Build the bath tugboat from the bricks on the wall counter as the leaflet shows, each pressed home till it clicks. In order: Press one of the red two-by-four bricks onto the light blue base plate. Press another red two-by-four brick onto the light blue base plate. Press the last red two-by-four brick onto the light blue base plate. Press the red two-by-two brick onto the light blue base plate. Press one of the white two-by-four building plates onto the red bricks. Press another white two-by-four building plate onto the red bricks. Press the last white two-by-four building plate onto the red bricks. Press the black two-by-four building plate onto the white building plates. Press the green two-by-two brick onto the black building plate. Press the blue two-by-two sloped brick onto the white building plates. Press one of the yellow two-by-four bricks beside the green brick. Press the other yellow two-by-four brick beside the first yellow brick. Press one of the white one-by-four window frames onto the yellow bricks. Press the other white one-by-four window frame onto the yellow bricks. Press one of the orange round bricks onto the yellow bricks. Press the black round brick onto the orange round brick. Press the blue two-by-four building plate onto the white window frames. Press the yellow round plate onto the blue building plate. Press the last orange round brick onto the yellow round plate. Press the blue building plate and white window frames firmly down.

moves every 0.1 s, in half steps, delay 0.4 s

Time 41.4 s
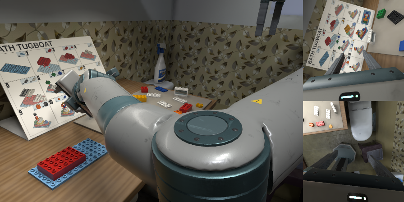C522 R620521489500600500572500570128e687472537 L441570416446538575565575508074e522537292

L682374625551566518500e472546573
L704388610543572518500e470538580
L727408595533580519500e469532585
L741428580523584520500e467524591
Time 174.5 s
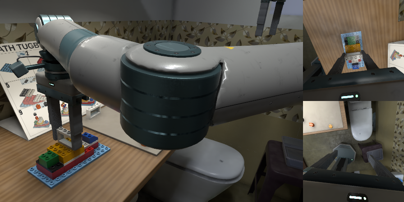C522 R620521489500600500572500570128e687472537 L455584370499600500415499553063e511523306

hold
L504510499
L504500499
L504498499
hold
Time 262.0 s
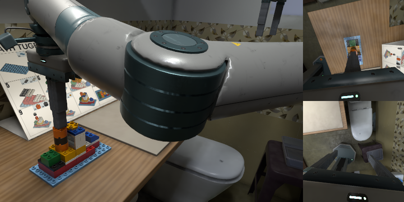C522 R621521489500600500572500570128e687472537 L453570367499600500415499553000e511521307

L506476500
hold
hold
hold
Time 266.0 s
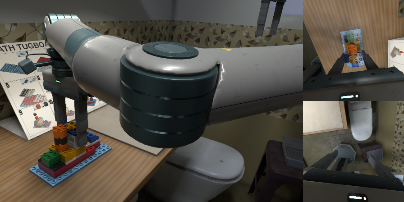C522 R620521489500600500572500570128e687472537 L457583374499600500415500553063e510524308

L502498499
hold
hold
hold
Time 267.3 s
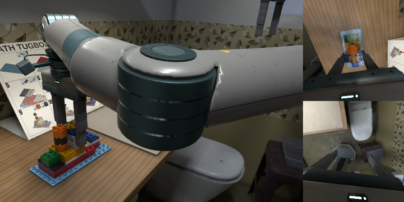C522 R620521489500600500572500570128e688472537 L457583374500600500415500553063e511524308

hold
L502500501
L502504501
hold
L504502499500500500515
L504498499
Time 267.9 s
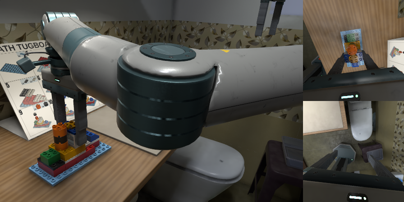C522 R620521489500600500572500570128e688472537 L457582373500600500415500553063e511524308

hold
hold
L502494499
L502476499
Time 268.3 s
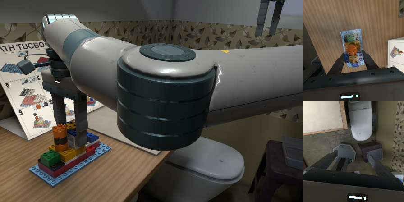C522 R620521489500600500572500570128e688472537 L457583374500600500415500553078e511524308

L502454499
L504426501
L506408498
L511404488
L517412474
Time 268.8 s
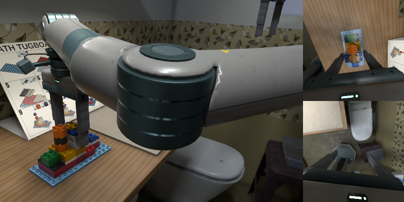C522 R620521489500600500572500570128e688472537 L457582373500600500415500553078e510524308

L533434444
L550454416
L561470396
L563474389
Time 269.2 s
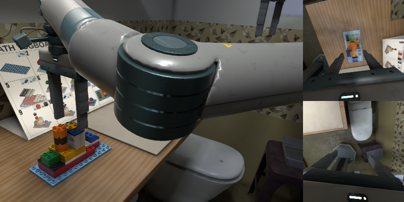C522 R620521489500600500572500570128e688472537 L457568373500600500415500553078e510521309

L562476394
L560478401e560502423
L551480418e551506441
L539484436e539508457
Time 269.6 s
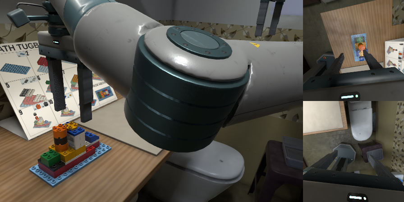C522 R620521489500600500572500570128e688472537 L464559361499600500415500553078e516519299

L525488459e522506475
L516494476
hold
hold
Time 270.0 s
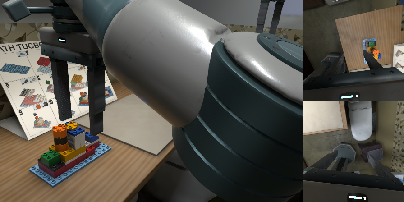C522 R620521489500600500572500570128e688473537 L474556343499600500416499553078e527519284

hold
hold
hold
hold
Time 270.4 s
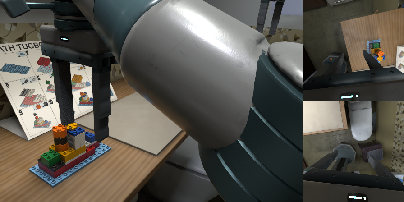C522 R620521489500600500572500570128e688473537 L477554337500600500416500553078e531520281

hold
hold
hold
hold
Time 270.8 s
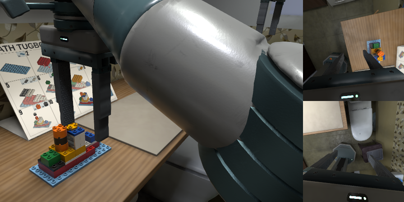C522 R620521489500600500572500570128e688473537 L477554337500600500415500553078e531520281

hold
hold
hold
hold
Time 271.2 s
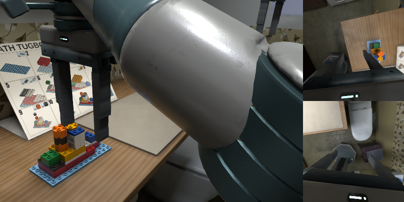C522 R620521489500600500572500570128e688473537 L477554337500600500415500553078e531520281

done
